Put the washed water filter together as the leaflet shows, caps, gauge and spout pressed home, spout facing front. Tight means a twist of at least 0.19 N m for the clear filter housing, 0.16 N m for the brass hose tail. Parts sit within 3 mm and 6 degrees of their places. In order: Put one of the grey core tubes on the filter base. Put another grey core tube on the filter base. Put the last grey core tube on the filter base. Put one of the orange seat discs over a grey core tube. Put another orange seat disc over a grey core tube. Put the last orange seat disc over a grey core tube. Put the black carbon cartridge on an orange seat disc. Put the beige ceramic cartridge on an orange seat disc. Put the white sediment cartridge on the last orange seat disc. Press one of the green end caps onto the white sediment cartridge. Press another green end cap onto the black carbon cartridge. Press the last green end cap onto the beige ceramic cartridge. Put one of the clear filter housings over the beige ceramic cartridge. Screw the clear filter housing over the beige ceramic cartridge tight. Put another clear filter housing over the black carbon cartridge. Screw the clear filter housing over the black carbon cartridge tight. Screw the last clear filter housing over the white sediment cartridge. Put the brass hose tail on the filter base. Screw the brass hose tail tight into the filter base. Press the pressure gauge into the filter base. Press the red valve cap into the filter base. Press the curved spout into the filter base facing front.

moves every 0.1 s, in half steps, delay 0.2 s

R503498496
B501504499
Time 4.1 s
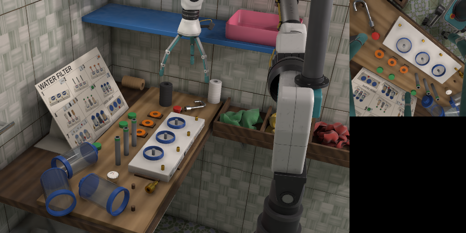C530 R519659611500600500475500403175t500404700i583548700m417548700e603578638

B502513496
B504526493
B506539490
R496492485 B508551487
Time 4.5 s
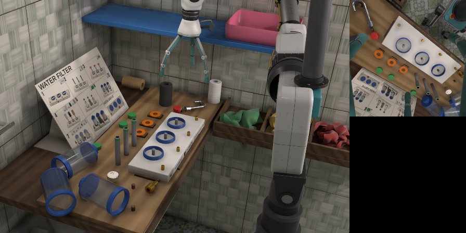C530 R519659609500600499474499403175t500404700i583548700m417548700e603577633

B509559484
B510563482
B510564482
B510562483
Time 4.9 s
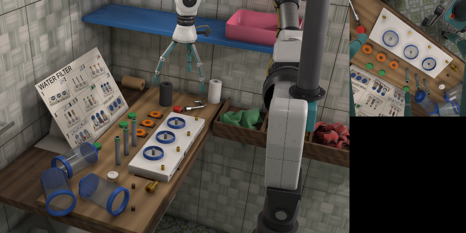C530 R513658588500600500470500405175t500404700i583548700m417548700e598576610

B510558484
B509551485
B507542488
B505531492
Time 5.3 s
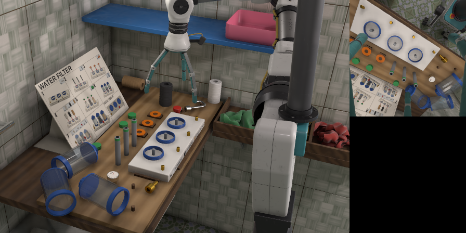C530 R506658569500600500465500406175t500404700i583548700m417548700e594578588

B503518495
hold
hold
hold
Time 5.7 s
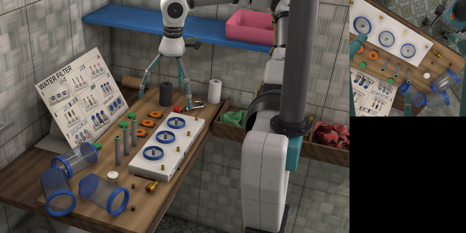C530 R504658562500600500464500407175t500404700i583548700m417548700e592579580

hold
hold
hold
R499496492 B500500500
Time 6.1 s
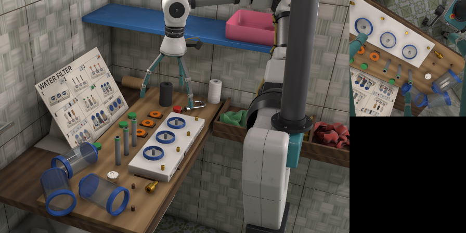C530 R505659564500600499464499407175t500404700i583548700m417548700e592579581

hold
R502500498e503500507
Re501492506
Re499484506
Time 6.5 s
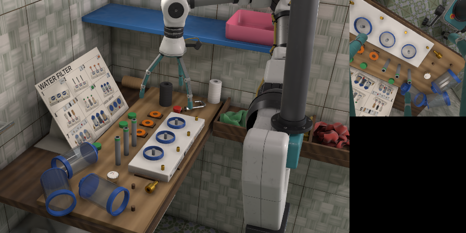C530 R505659563500600500464500407175t500404700i583548700m417548700e592578580

R501500496e497480506
Re497476506
Re497470508
Re497468508
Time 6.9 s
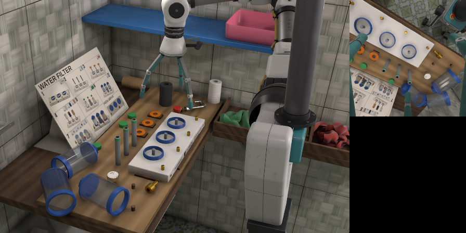C530 R505659563500600500464500407175t500404700i583548700m417548700e591574581

Re495466507
Re495468507
Re495468509
Re493466509
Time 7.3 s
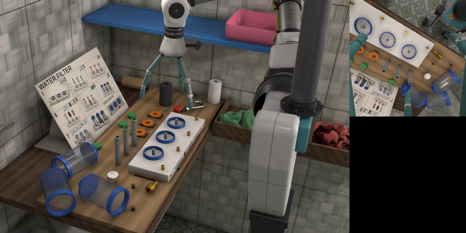C530 R505659563500600500464500407175t500404700i583548700m417548700e590567581

Re493464509
Re491464509
Re491466509
R500496498e491468509
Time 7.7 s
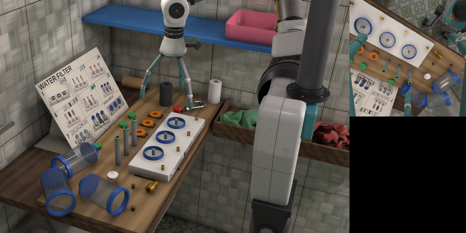C530 R505659564500600500464500407175t500404700i583548700m417548700e587560582

Re493470509
Re493474509
R501496496
Re499488506
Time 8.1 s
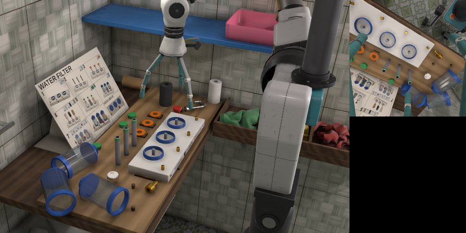C530 R505659564500600500464500407175t500404700i583548700m417548700e585553583

R503496496
hold
hold
hold
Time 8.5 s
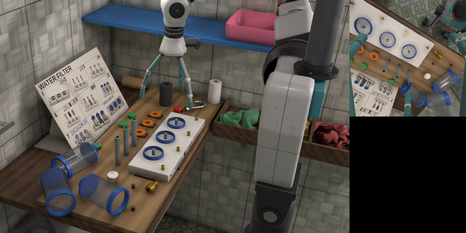C530 R505659563500600500464500407175t500404700i583548700m417548700e584551583

hold
R499496496
R496492489495500503500e509506505
R487486478489502508500e516508504
R477478464480504515500e527512506
R463466450473506522500e537516507
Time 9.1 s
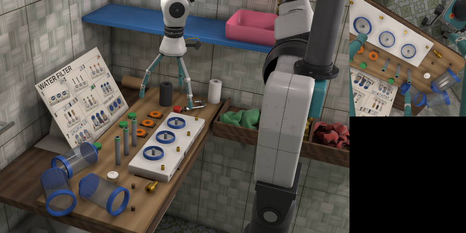C530 R504658562498600497464497407175t500404700i583548700m417548700e585551584

R446450440465508531500e545522509
R431428433458510540500e553526508
R417406433450514549500e559532509
R405382444447518557500e565540510
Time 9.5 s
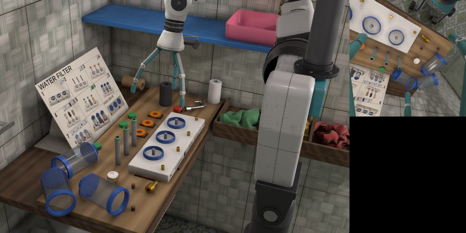C530 R494651552482596479462474411175t500404700i583548700m417548700e590552584

R397358459444524563500e567546510
R393336482444530567500e567558512
R395320513446538569500e565566511
R402314546446544567500e563572513
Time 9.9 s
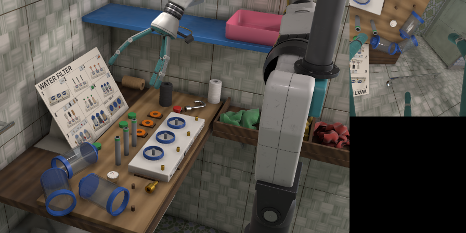C530 R475627543448573456468436430175t500404700i583548700m417548700e600557585

R416318579446550563500e557576512
R432332607447554557500e547582513
R447358628450558549500e536586513
R461390640452558539500e531584513
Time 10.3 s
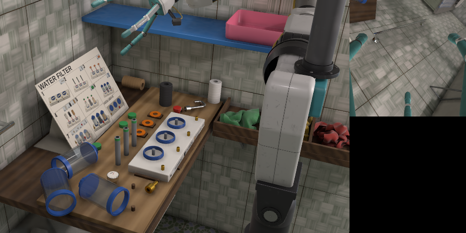C530 R458594554416534458482409462175t500404700i583548700m417548700e609567586

R473424642454556528500e523578511
R483458633455550518500e513574510
R489488620458546508500
R490512600462538500500
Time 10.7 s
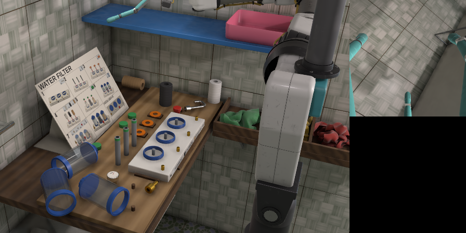C530 R451577580402509482492401493175t500404700i583548700m417548700e613578588

R491526577466532495500e495558509
R492532557473524494500e495546507
R495532538477518493500e493542507
R494528525483514491500
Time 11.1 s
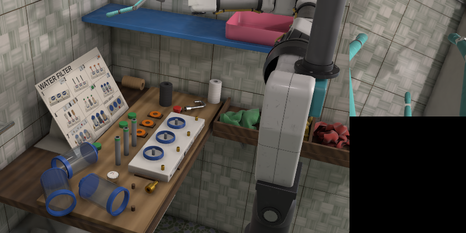C530 R450581597400508500492402516175t500404700i583548700m417548700e612588589

R496518514489508494500
hold
R500502500
hold
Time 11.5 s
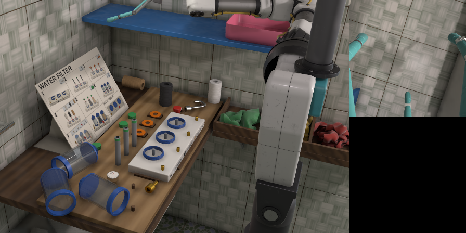C530 R449585601401512504490404524175t500404700i583548700m417548700e611592590

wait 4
R501494494
hold
R501492494
hold
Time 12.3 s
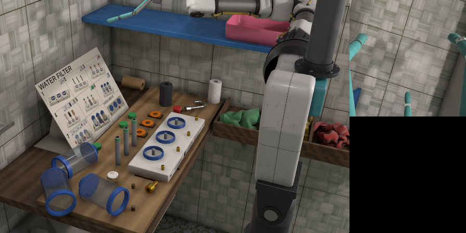C530 R449586601401512505490404524175t500404700i583548700m417548700e611592590

hold
hold
R501498496
R499508504498502498500
R498526516499506494500
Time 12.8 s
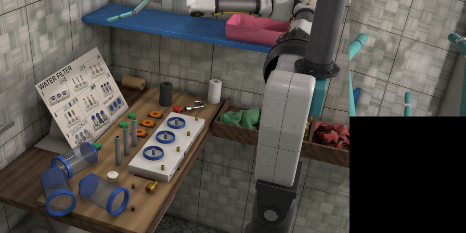C530 R449585601401512505490404524175t500404700i583548700m417548700e611592590

R495552532498508488500
R491580545498510484500
R491612551498512475500
R489644549499510467500e475546508
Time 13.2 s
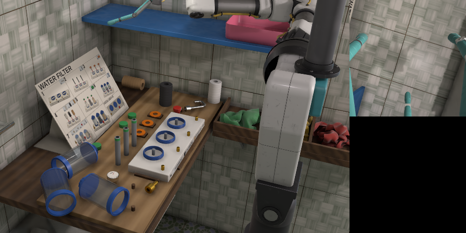C530 R449591605402516508486404526175t500404700i583548700m417548700e610594591

R486672538500506460500e464542509
R487690520501500454500e452540509
R492702503502496446500e448538509
R503698492503492438500e442536508
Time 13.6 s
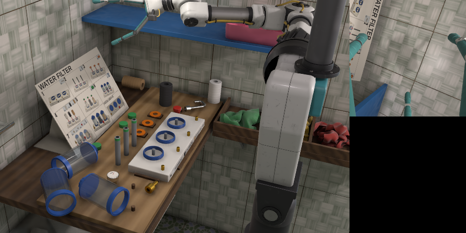C530 R447618614407534512470409528175t500404700i583548700m417548700e604602592

R522680491506490432500e440524507
R541656494508486428500e438512507
R559630496509484426500e445500506
R573606497506482428500e445492506
